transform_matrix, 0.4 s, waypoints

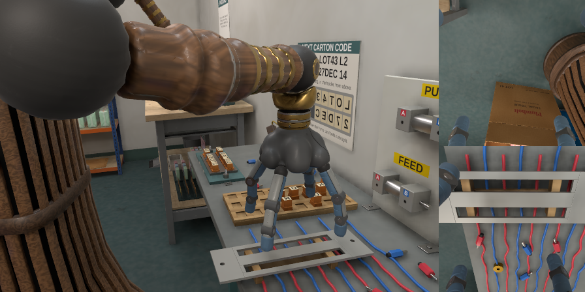R 545 -275 941, 0 0 -100, 84 -55 0, 166, tips 0 -93 184, 116 0 176, 0 92 184, -116 0 176. L 211 743 1023, 0 0 -100, 93 -38 0, 195, tips 0 110 179, 110 0 179, 0 -110 179, -110 0 179. Base. Camera 413 -862 1271, -1 96 -30, 100 -1 -5
right matrix: 0.547 0.837 -0.003 0.545 0.837 -0.547 -0.005 -0.275 -0.006 0.000 -1.000 0.941; gripper: 0.166; thumb: 0.000 -0.093 0.184; index: 0.116 0.000 0.176; middle: 0.000 0.092 0.184; ring: -0.116 0.000 0.176
left matrix: 0.377 0.926 -0.003 0.211 0.926 -0.377 0.001 0.743 0.000 -0.003 -1.000 1.023; gripper: 0.195; thumb: 0.000 0.110 0.179; index: 0.110 0.000 0.179; middle: 0.000 -0.110 0.179; ring: -0.110 0.000 0.179
base: 0.000 0.000 0.000

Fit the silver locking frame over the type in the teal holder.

right gripper: 0.195; thumb: 0.000 -0.112 0.178; index: 0.110 0.000 0.178; middle: 0.000 0.109 0.178; ring: -0.110 0.000 0.178
